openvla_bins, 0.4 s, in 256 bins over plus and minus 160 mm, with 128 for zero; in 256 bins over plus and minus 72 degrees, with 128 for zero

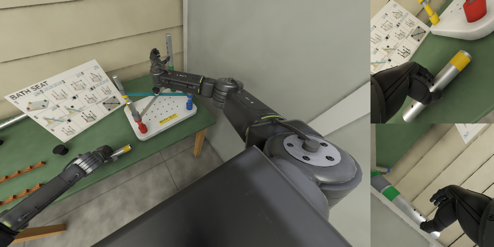R -117 -358 661, 46 -74 49, -89 -35 31, 51, tips 13 7 104, 18 71 106, 3 71 106, -10 71 102, -23 73 91. L -385 170 647, 0 57 82, 42 75 -51, 24, tips 14 -21 104, 17 -58 106, 3 -57 105, -11 -56 102, -23 -53 92. Base. Camera 652, 0 -57 -82

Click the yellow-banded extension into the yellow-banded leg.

128 128 128 128 128 128 162 128 128 128 128 128 128 128 128 128 128 128 128 128 128 128 128 111 104 128 128 128 32 127 128 128 128 128 128 128 128 128 128 128 128 128 128 128 128 128 128
